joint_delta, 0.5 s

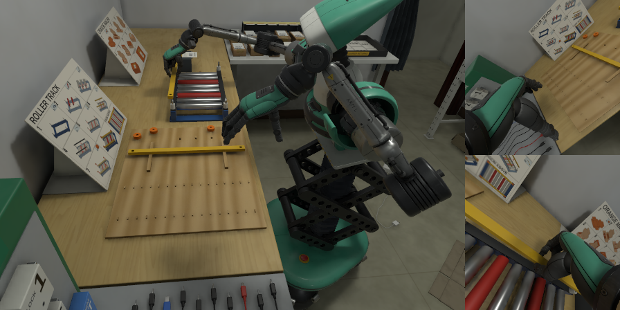R joints 89 66 -60 86 69 -70 17, 639 -408 119, 1 -6 -100, 100 0 1, 6, tips 18 32 124, 18 61 126, 6 45 63, -10 43 56, -22 42 51. L joints 131 88 -71 118 99 -96 23, 419 344 302, 0 0 -100, -99 17 0, 96, tips 15 12 123, 21 -106 124, 4 -106 125, -13 -107 122, -28 -104 102. Torso joints 149. Base. Camera 550 924 710, -11 -78 -62, -99 11 4

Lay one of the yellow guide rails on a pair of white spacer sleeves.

R503507498521482488507494t501521493i502480492m500500500r500499501l500500500 B500500500
